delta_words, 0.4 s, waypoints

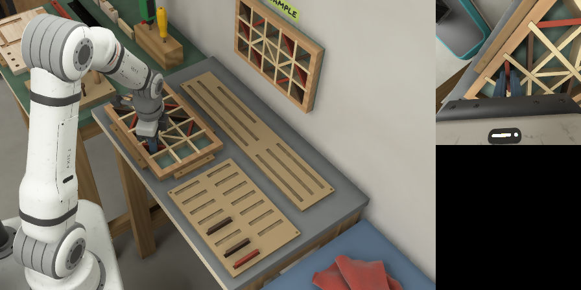R -170 1030 909, 0 100 0, 17 0 99, 7. Camera 1049, 0 75 66, 100 0 0

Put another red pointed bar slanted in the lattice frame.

R down 5 open 13
